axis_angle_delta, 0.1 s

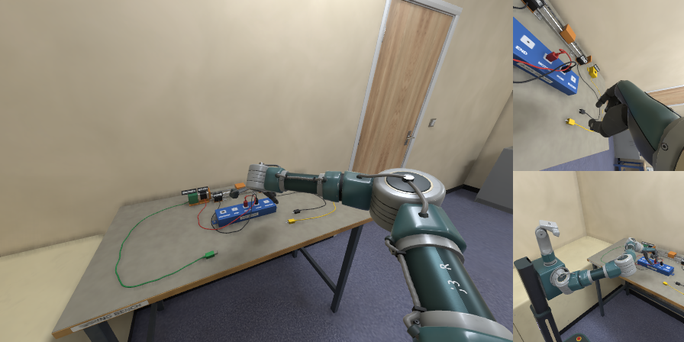R 690 -276 164, 8 -51 -86, 96 -19 20, 16, tips 15 25 125, 15 69 125, 7 43 74, -10 40 67, -22 39 59. Base. Head -17 23. Camera 143 -31 529, 88 -27 -39, -29 -96 0

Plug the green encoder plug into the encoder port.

position: -0.8 3.7 -0.8; rotation: -0.43 0.52 0.73 3.0; gripper: 1.6; thumb: 0.0 0.0 0.0; index: 0.0 0.0 0.1; middle: 0.0 0.0 0.0; ring: 0.0 0.0 0.0; little: 0.0 -0.1 0.0
base: 0.0 0.0 0.0
head: 0.0 -0.1
